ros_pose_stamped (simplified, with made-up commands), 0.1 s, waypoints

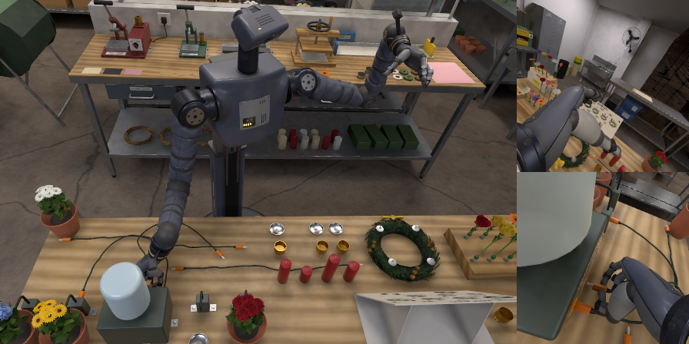R 413 -516 43, 38 4 -92, -48 -84 -24, 3, tips 17 33 107, 20 58 109, 6 45 62, -10 44 55, -23 42 50. L 386 381 606, 48 -78 -40, -88 -44 -20, 96, tips 15 12 123, 21 -106 124, 4 -106 125, -13 -107 122, -28 -104 102. Base. Camera 993 -514 1114, -60 38 -71, 48 88 7
right_pose: {position: {x: 0.4126, y: -0.5159, z: 0.0432}, orientation: {x: -0.943, y: 0.268, z: -0.182, w: 0.074}}
right_gripper: {position: 0.0031}
right_thumb: {thumb_x: 0.0175, thumb_y: 0.0334, thumb_z: 0.1066}
right_index: {index_x: 0.0200, index_y: 0.0583, index_z: 0.1089}
right_middle: {middle_x: 0.0065, middle_y: 0.0447, middle_z: 0.0616}
right_ring: {ring_x: -0.0104, ring_y: 0.0436, ring_z: 0.0554}
right_little: {little_x: -0.0225, little_y: 0.0423, little_z: 0.0498}
left_pose: {position: {x: 0.3865, y: 0.3807, z: 0.6057}, orientation: {x: 0.681, y: -0.485, z: 0.504, w: 0.216}}
left_gripper: {position: 0.0960}
left_thumb: {thumb_x: 0.0150, thumb_y: 0.0120, thumb_z: 0.1231}
left_index: {index_x: 0.0211, index_y: -0.1056, index_z: 0.1242}
left_middle: {middle_x: 0.0040, middle_y: -0.1062, middle_z: 0.1253}
left_ring: {ring_x: -0.0126, ring_y: -0.1069, ring_z: 0.1215}
left_little: {little_x: -0.0282, little_y: -0.1044, little_z: 0.1022}
base: {forward: 0.0000, left: 0.0000, turn_left: 0.000}

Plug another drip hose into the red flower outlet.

right_pose: {position: {x: 0.4186, y: -0.5197, z: 0.0433}, orientation: {x: -0.941, y: 0.266, z: -0.190, w: 0.083}}
right_gripper: {position: 0.0000}
right_thumb: {thumb_x: 0.0187, thumb_y: 0.0449, thumb_z: 0.0999}
right_index: {index_x: 0.0211, index_y: 0.0445, index_z: 0.0991}
right_middle: {middle_x: 0.0065, middle_y: 0.0447, middle_z: 0.0617}
right_ring: {ring_x: -0.0105, ring_y: 0.0437, ring_z: 0.0554}
right_little: {little_x: -0.0216, little_y: 0.0424, little_z: 0.0508}
left_pose: {position: {x: 0.3864, y: 0.3805, z: 0.6049}, orientation: {x: 0.681, y: -0.485, z: 0.504, w: 0.216}}
